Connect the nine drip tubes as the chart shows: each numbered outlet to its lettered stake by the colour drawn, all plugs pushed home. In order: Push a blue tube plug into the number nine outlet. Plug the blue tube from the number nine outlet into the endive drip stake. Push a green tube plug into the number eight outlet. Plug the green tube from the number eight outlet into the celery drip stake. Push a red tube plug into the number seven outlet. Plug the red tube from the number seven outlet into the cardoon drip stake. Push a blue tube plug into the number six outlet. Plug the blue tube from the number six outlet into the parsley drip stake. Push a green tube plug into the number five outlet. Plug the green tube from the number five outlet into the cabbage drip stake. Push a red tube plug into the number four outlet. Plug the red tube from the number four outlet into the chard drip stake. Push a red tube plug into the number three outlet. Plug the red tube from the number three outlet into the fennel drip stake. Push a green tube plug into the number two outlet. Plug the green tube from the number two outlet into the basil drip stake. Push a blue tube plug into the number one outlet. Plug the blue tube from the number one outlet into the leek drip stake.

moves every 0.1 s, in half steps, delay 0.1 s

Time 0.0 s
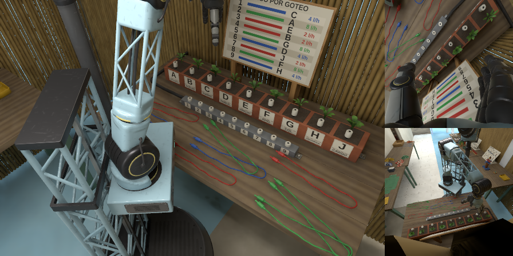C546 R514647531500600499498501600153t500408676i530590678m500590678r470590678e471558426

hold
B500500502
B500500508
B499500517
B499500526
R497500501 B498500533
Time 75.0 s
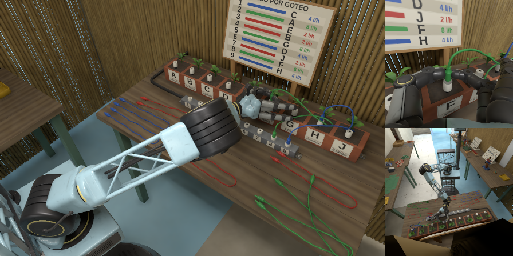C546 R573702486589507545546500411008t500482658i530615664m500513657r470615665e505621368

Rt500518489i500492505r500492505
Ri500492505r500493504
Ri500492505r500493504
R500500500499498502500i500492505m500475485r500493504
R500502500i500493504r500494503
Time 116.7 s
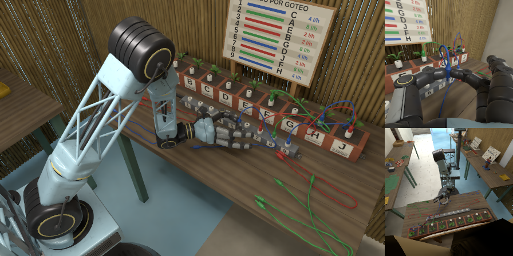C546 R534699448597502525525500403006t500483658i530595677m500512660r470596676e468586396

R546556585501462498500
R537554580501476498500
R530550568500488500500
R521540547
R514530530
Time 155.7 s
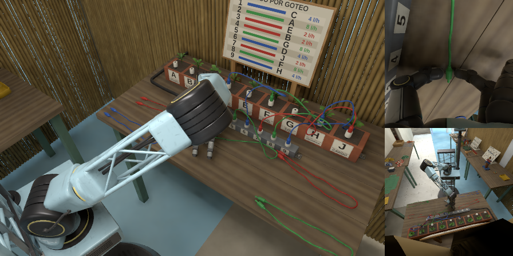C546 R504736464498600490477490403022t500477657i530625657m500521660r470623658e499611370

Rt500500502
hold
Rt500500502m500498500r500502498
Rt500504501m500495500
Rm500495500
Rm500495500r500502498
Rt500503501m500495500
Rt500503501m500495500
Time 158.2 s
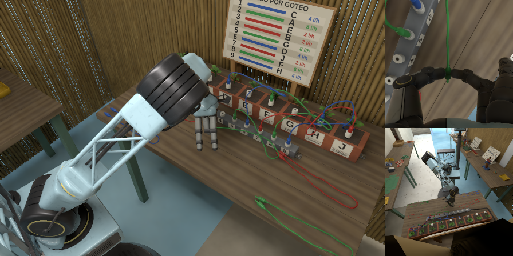C546 R510718460526596489479494403009t500481657i530615665m500513660r470619662e486594369

R554398474496490448500
R559398474494490447500
R562398472494490447500t500503499m500496499
R569400473496492448500t500504498i500499501m500495498r500499501e433454494
R572402475496492448500i500497502m500494497r500498501e446466494
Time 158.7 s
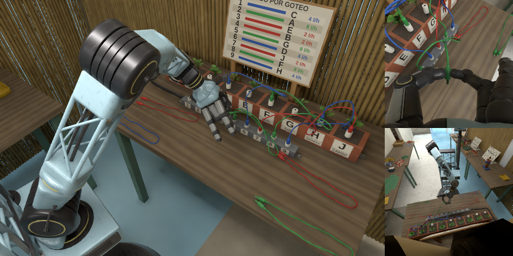C546 R526691453566574490486498401008t500482657i530615665m500512660r470619662e464574368

R580408477494492447500t500505498i500496502m500493497r500498502e462476498
R583410480494492447500i500497502m500492496r500498501e475486500
R588416483497492446500t500506497i500497502r500495503e495498504
R593426486497492446500t500507496i500497502m500490495e515510506
R596440494498488444500i500495503r500493505e537522508
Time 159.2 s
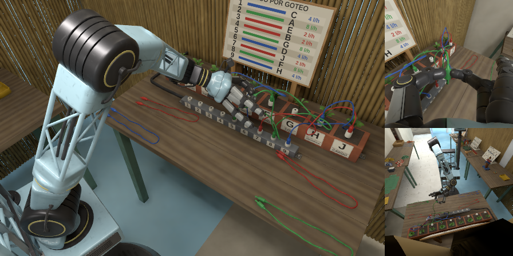C546 R550665448594534494494499400007t500482658i530610668m500512660r470613666e455569367

R599454500499484445500t500508496i500495503m500489494r500493505e556536509
R599478509503478452500i500496503m500488494r500493505e572548504
R599500518504474459500t500509495i500496502e582558498
R593528529504464471500i500496502m500487493r500496502
R584552537503456481500
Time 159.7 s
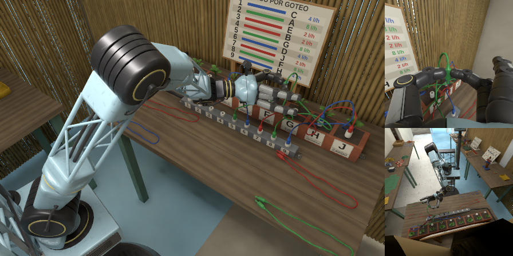C546 R575660452599498514514499401006t500483658i530603672m500512660r470605671e472580367

R572576543500454496500t500510495i500497502m500485492r500497501
R563594547497456505500t500510494i500496502r500495502
R549602548498466508500t500511494i500495502m500484491r500494503
R538604545499480506500
R526592541t500511493i500497502m500483490r500496502
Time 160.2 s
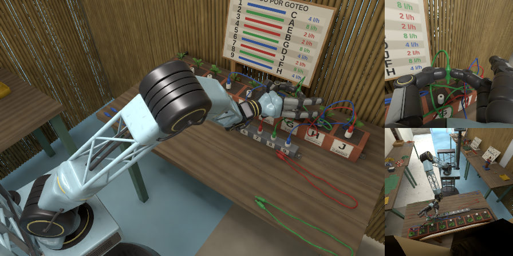C546 R589682464590499543543500410006t500483658i530598674m500512660r470598674e491599364

R520576531
R515556519t500511494i500498501m500482489r500497501
R510538512
R504520505
hold
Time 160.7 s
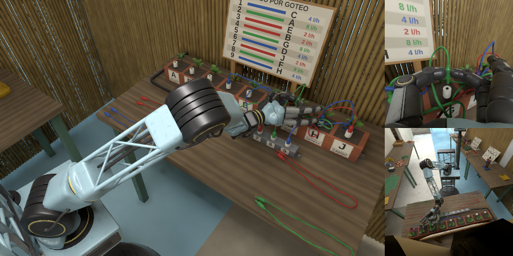C546 R593695469590500544544500410006t500483658i530595676m500512660r470595676e498609368

hold
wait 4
R501502503
R503506504
R503510504501500498500
R502512501
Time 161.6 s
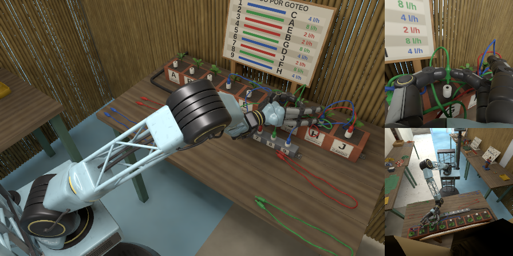C546 R593696469590500544544500410006t500483658i530595676m500512660r470595676e498610369

R502512501
R502512501
R500512500
R500514500
R500512500
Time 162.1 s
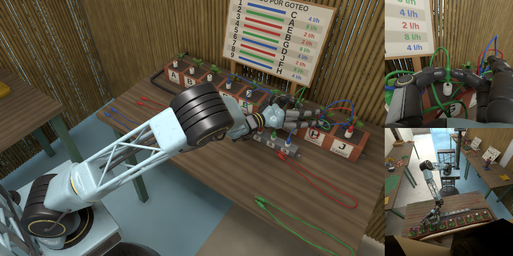C546 R593699470590499544544500410006t500483658i530595676m500512660r470595676e500613369

R496510498
R493506496
R492508494
hold
hold
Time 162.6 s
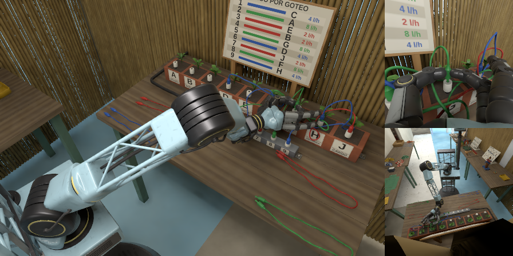C546 R593701469590499544544500410006t500483658i530595676m500512660r470594676e500614369

hold
Rt500513492m500479487r500501500
Rt500518489m500473481
R496506498m500472480
R496508498t500519488
R498512499m500471479
R498516499
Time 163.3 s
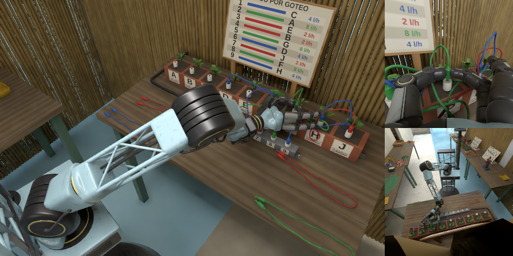C546 R592701469590499544544500410005t500483658i530595676m500512661r470595676e501614369

R498516499
R498518499
R498520499
R498522499
hold
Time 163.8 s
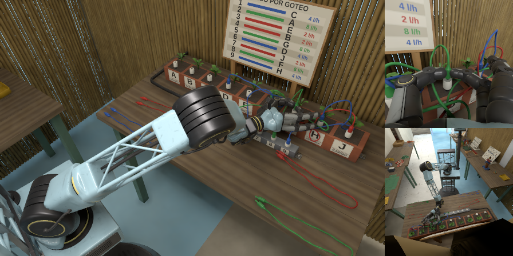C546 R592702469590499544544500410005t500483658i530595676m500512661r470595676e501615370

R498520499
hold
hold
R498510499500500500500m500471479
R500506500t500513492i500507497m500479486r500508496
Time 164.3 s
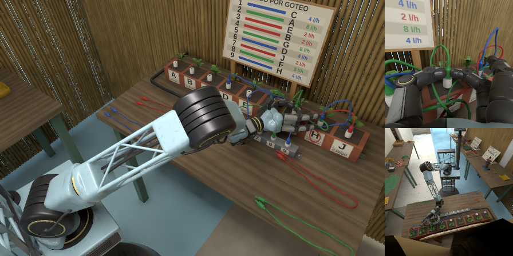C546 R592703469590499544544500410005t500483658i530595676m500512661r470595676e501615370

Rt500502497i500517491m500496494r500519489
R498506499t500494501i500523487m500508499r500523486
R495502497t500492501i500520486m500511500r500522485
R488498496t500492501i500515489m500512501r500519485
R480488494499498497500t500493500i500509493m500506501r500516486
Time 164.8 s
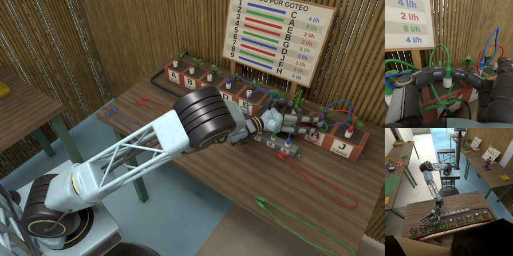C546 R592704469590500545545500410013t500480658i530616664m500516659r470615664e501615370

R471478491501494494500t500495499m500501500r500512488
R463464480504484488500r500508492
R458458469503472486500r500503496
R464454452501462489500t500501500i500502498r500501499
R474458437496456498500t500503500r500495505
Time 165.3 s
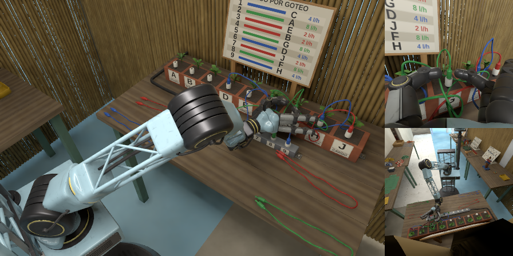C546 R585697465584494554554498416025t500473657i530623659m500522660r470631651e499609363

R489470426496458516500r500494506
R502480422496466534500
R512490425499478545500
R517498430503486549500
R521504439507496551500
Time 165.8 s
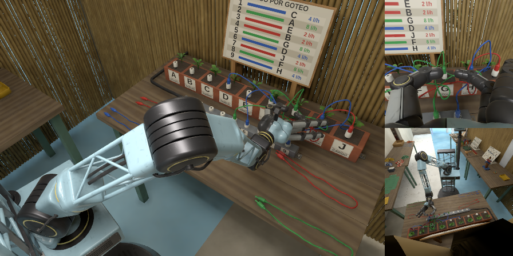C546 R582691448565508576575510435022t500476657i530623659m500522660r470625656e489597338

R522506446510504550500
R519506456513510548500
R520508463517516545500
R519508469519520542500
R515508476521524538500
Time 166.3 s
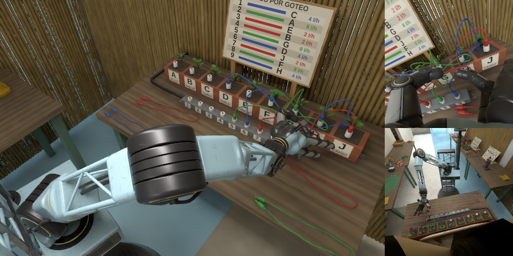C546 R587693435561526575559548435022t500476657i530623659m500522660r470625656e485597322

R512508477523528534500
R511508483523532533500
R509508487524534531500
R508510489526536527500
R508512489525536525500
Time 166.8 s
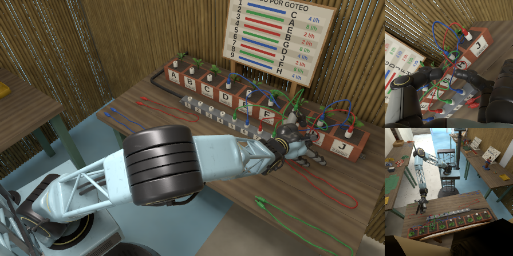C546 R590695430569532565523575438022t500476657i530623659m500522660r470625657e484595323

R508510493526536523500
R507508495526536520500
R506508497525534517500
R505508498519530515500
R504508500517524511500
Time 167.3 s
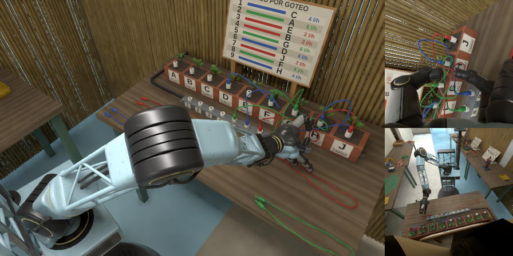C546 R593698427580533549489590457022t500476657i530623659m500522660r470625656e484593331

R504506502512518507500e503498529
R504506502507512504500
R501504503
hold
hold
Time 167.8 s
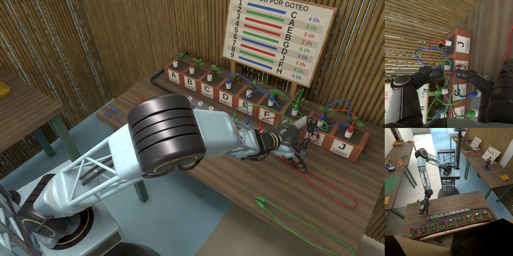C546 R594700427585534541478592468022t500476657i530623659m500522660r470625656e485593336

hold
hold
hold
R504508509502502501500
R507518517
R507524517
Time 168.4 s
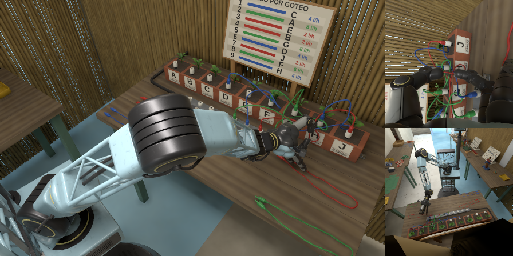C546 R594700428585534541478592469022t500476657i530623659m500522660r470625657e487594338

R504522509
R501518503
R500516500
R500510500
hold
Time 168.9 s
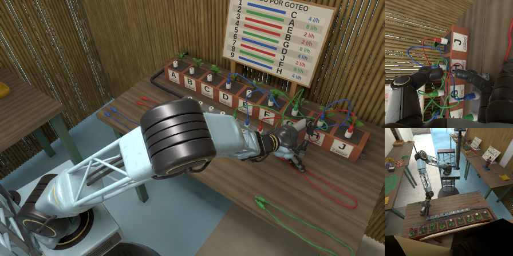C546 R595705430585534540478592469022t500476657i530623659m500522660r470624658e489597339

R497502494
R492502485
R482502470r500503498
R474502459
R469502452r500504496
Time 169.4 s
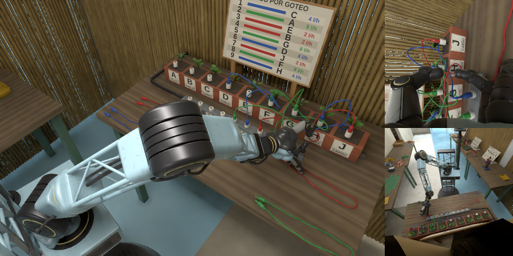C546 R593706427585534540477592469022t500476657i530623659m500522660r470622659e488596336

R468502449r500501499
R473500457r500501499
R480498469r500504497
R490490485499496502500r500506494
R494478495497494505500r500504496
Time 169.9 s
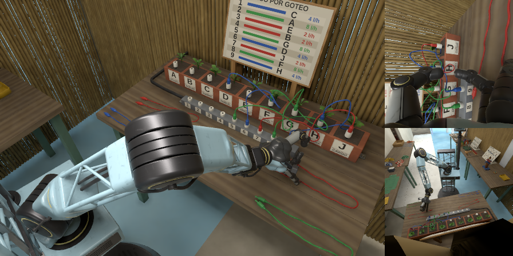C546 R586706416585534541478592469022t500476658i530623659m500522660r470622660e483593327

R494470499491488513500r500502498
R490470502484484521500
R487478500478482529500
R480488499473482533500
R477496501474486532500
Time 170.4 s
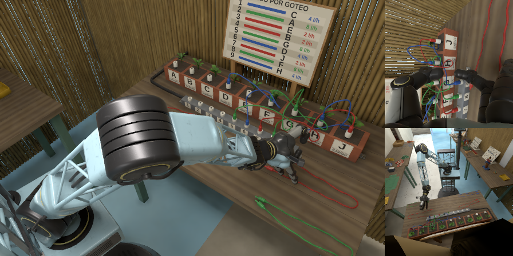C546 R584700415575549545469585458022t500476657i530623659m500522660r470625656e474584328

R478502502477490531500
R478508502478494529500
R480510503480496526500
R482510504482498522500
R483512502483500520500
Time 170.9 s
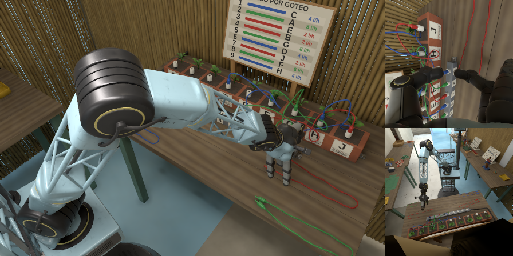C546 R577702416555575538454565439022t500476657i530623659m500522660r470625657e464574345

R483514502483500520500
R482518504482500522500
R482520504481500524500
R479524505478500525500
R478530504475502530500
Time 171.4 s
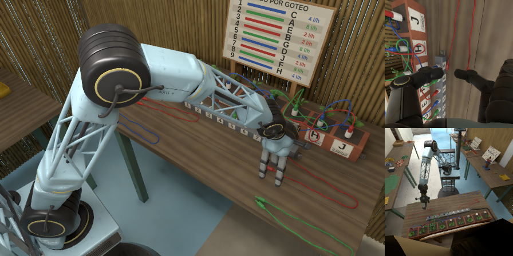C546 R572706416539588526444545431022t500476657i530623659m500522660r470625657e462573362

R475536505470502536500
R479540505469502538500
R482538504471502539500
R486534504475502534500
R491532504481502528500
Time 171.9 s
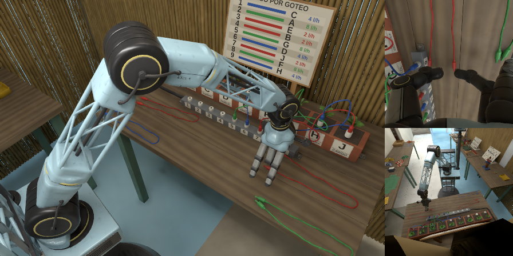C546 R566714416510599504434509425022t500476657i530623659m500522660r470625657e469581379

R494528503487500520500
R497522501491500513500
R498514499
hold
R498500499500500500500
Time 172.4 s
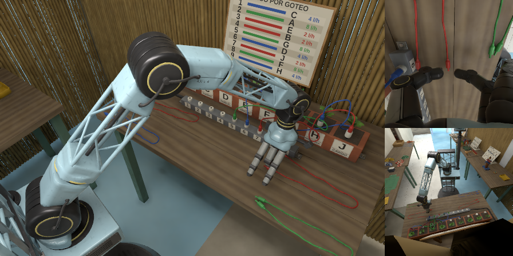C546 R564720417493599493434490426022t500476657i530623659m500522660r470625657e477590386

R501500498
hold
hold
hold
R497512501500496500500
R494526503500492500500
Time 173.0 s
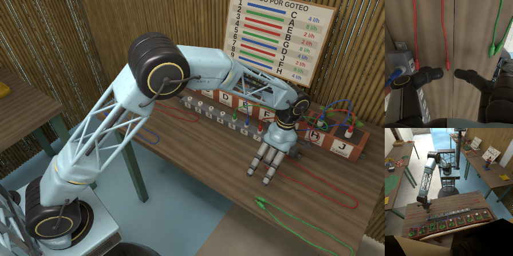C546 R564721416493599492434490426022t500476657i530623659m500522660r470625657e477590386

R491544504500486500500
R488556505500484500500
R491556504500488500500e519520503
R496548503
R498532499
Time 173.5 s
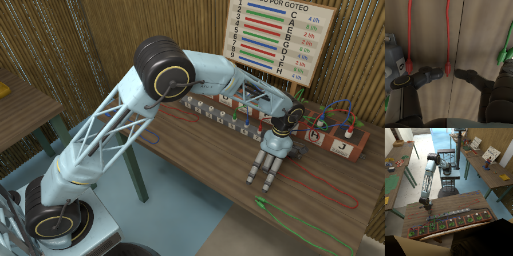C546 R562732417494599492442489419022t500476657i530623659m500522660r470625657e480594387

R498520499
R500508500
Rt500500501
hold
Rt500499501
hold
Rt500499501
Rt500501501i500502498m500498500
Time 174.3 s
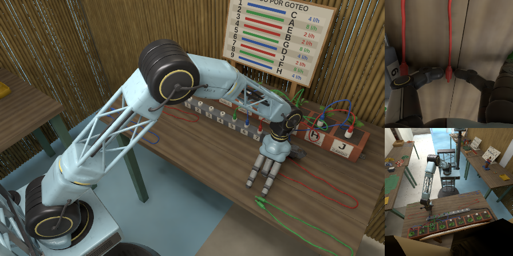C546 R562736417494600492442490419022t500477657i530623659m500522660r470625657e482596388

Rt500504501m500495500
hold
Rt500504500m500495500
Rt500503500m500495500
Rt500503500m500495500
Rt500500501m500500499
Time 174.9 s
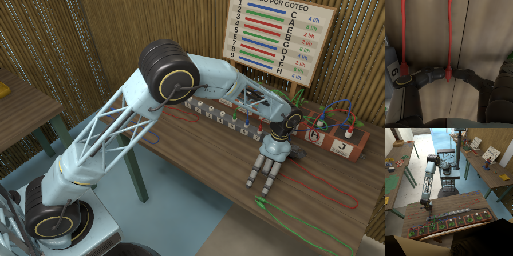C546 R562736417494600492442490419011t500481657i530622659m500515660r470625657e482596388

Rt500502499i500501499m500494497r500497502
Rt500505496i500497502m500488493r500493506
Rt500508495i500494505m500483491r500493506
Rt500508495i500492506m500485491r500492506
Rt500510496i500494505m500485492r500492506
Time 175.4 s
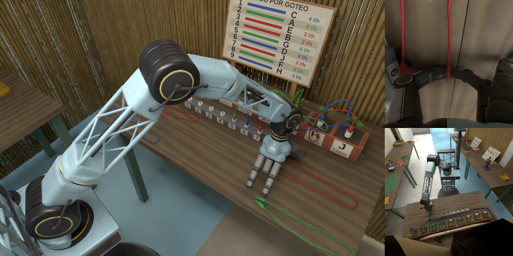C546 R562736417494599492442490419008t500482657i530615665m500513659r470619662e482596388

Ri500495503m500485492r500492506
Ri500498501r500492505
Rt500509495r500492505
R498498499i500494503m500484491r500492505
R494486499501498507500i500494504r500492505
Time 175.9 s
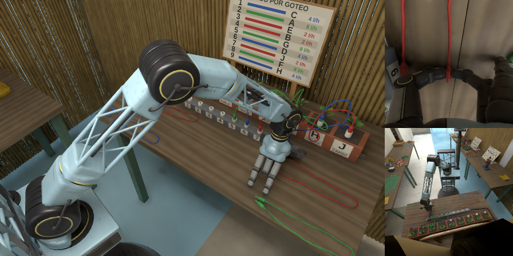C546 R562736417494599492442490419007t500483657i530609669m500513659r470607670e482596388

R488470496501496514500i500493504r500492505
R476448490502492526500i500494503r500493504
R461434488504488536500i500498501
R447422486506482544500i500498501r500498501
R434416483504478548500i500497501e513500466
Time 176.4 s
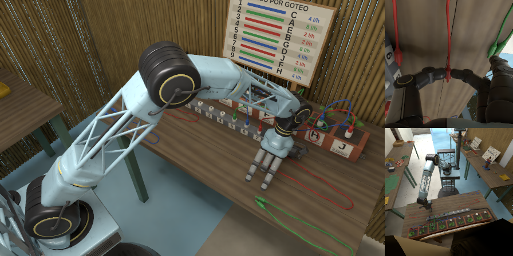C546 R555725415475597493451481415007t500483657i530600674m500513659r470597676e483595383

R423410482503472547500i500498501r500499500
R415408485500470543500i500498501
R411406489500470534500i500497501r500499500
R410408491499470527500i500498501r500498500
R406408494500468521500e447448490
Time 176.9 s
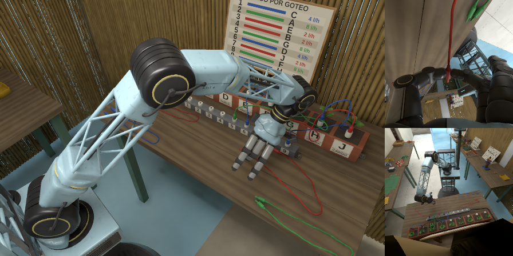C546 R534701412447584485481471406007t500483657i530596676m500513659r470596676e480590378

R404410497501466514500i500499500e432440487
R402410501503468504500e414430484
R403412503506468497500e399428481
R409420511509468491500e396430470
R416428514514470487500
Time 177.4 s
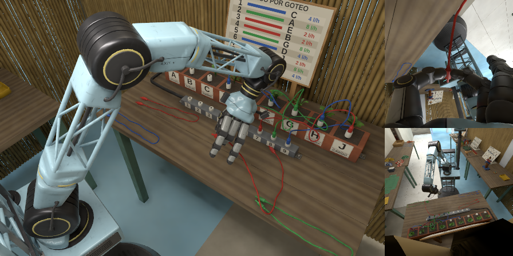C546 R510679411450582473510474404007t500483657i530595676m500513659r470594676e460573374

R422436520518472482500
R428444525522470480500
R436454532526470477500
R448464538532470474500
R458474541535472473500
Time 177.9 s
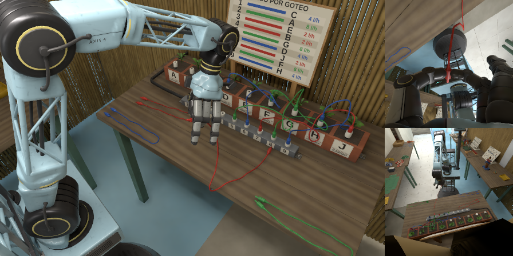C546 R492665418473594479532488406006t500483657i530595676m500512659r470594676e429558366

R467484546535472471500t500510495m500484492
R478496550536474469500
R486504552537476468500
R494512554540480467500
R502522556539484464500
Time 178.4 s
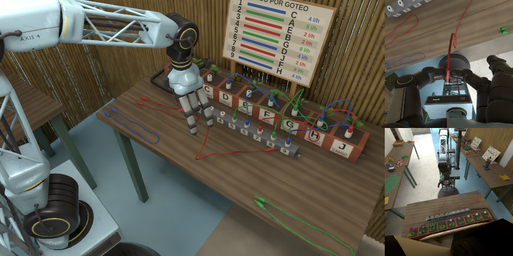C546 R486664433504599511555507417006t500483658i530595676m500512660r470594676e399552358

R510528555537486463500
R514530555536490462500
R518532552534494461500
R518534548532498460500
R517532541529500466500
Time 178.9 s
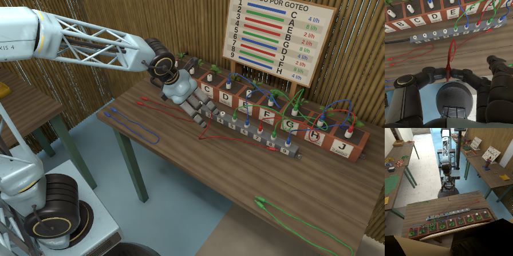C546 R490671446530588538565510425006t500483658i530595676m500512660r470594676e392552356

R512522524519502476500
R508512511
R503504506505502494500
R502504505
R502504505505500496500
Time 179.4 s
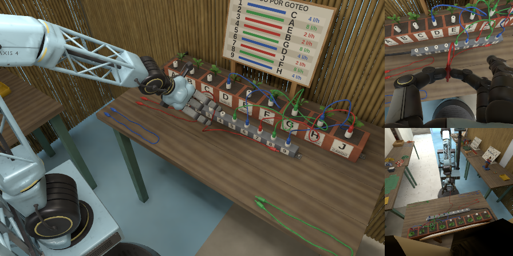C546 R492674452543577547566509425006t500483658i530595676m500512660r470594676e394552356

R503504504
R503504504503500495500
R504504502503502495500
R503504504
R504504502502502496500
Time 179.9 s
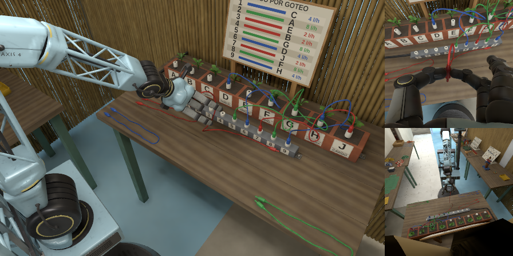C546 R493675453546574549566508425006t500483658i530595676m500512660r470594676e395552356

R504502502502502496500
R501504503502500496500e512500495
R502504505504500497500e515500497
R503506508505500496500e517500498
R502506510505500496500
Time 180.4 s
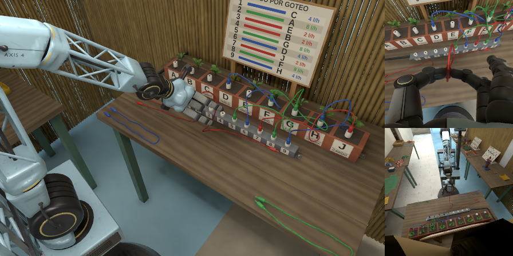C546 R494676453548573549565508425006t500483658i530595676m500512660r470594676e397552356

R502510513506500492500
R508516520510502485500
R510520523512502481500
R512522524513504480500
R515522524516506479500
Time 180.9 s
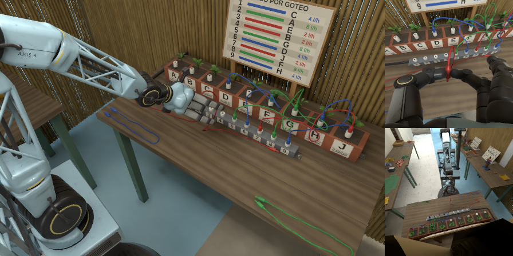C546 R496680458557562554565506424006t500483658i530595676m500512660r470594676e403553362

R518530530518508474500
R520536535519510469500
R523536534519512469500
R522536532518512471500e560540618
R522534532517512473500e556548622
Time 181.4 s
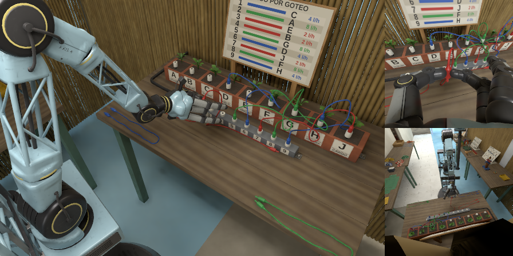C546 R501687466572541556560503420006t500483658i530595676m500512660r470594676e414557379

R521534534517512473500
R522534532516512474500
R524538531514512473500
R525540534513512475500
R528544537512512477500
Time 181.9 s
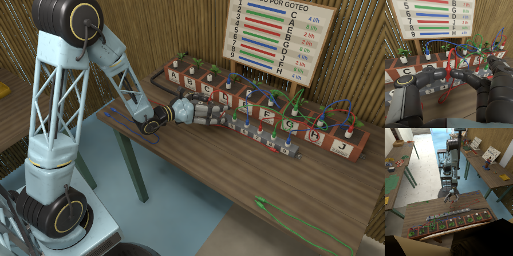C546 R507695474584516552552500415006t500483658i530595676m500512660r470594676e428571409

R536550544513510480500
R542558549509508482500
R544562546506506489500
R539558541
R532546530
